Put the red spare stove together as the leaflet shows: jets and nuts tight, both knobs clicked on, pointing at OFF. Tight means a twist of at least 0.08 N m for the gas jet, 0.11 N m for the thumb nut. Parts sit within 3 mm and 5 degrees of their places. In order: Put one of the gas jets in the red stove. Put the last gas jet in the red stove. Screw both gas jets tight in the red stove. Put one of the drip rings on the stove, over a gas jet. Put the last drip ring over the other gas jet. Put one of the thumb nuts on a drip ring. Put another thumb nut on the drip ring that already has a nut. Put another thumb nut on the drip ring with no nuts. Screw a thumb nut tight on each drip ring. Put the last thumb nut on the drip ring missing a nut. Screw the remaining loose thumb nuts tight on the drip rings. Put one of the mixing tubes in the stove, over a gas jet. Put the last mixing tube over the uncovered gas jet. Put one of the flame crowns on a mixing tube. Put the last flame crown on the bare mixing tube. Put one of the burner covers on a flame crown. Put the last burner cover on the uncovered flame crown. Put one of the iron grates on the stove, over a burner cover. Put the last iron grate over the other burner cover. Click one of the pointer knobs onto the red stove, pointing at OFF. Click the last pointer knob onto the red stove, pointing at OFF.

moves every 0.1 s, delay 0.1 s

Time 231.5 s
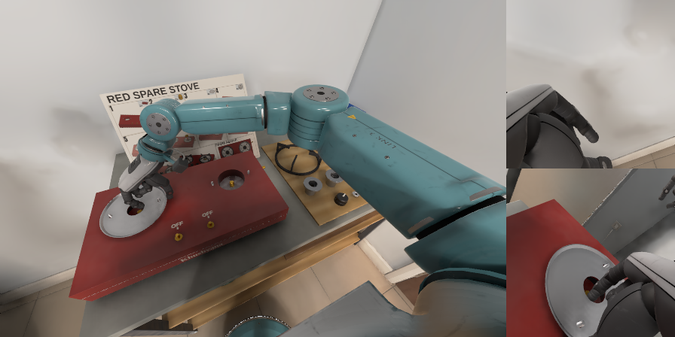C546 R436593312503600502408504461035t515514624i515582625m507545563e527541322 L338568282501600500565499424011t515471624i516435625m506457574e370533194 E477546

R502489501500501500500t500489500m500498507
R507482504500504500500t500494500i500504500m500499509
R515480508500508500500t500499500i500499500
R528483516500515500500t500502500i500499500m500501504
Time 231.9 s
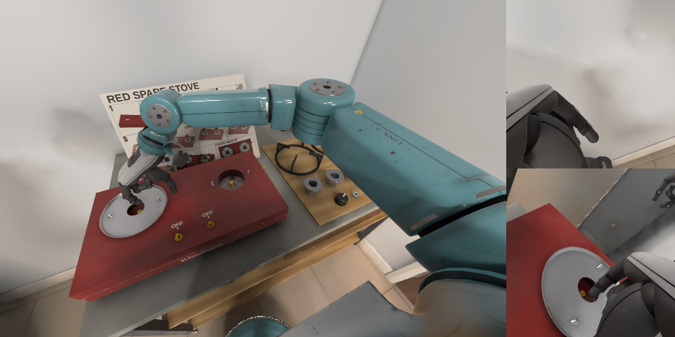C546 R439588313504600502406504465046t515504624i515588625m507543571e529539323 L338568282501600500565499424011t515471624i516435625m506457574e370533194 E477546

R539489523500521500500e546482510
R548493527500525500500m500500502e554482508
R551495529500528500500e556485504
R553498530499529500500e554489500
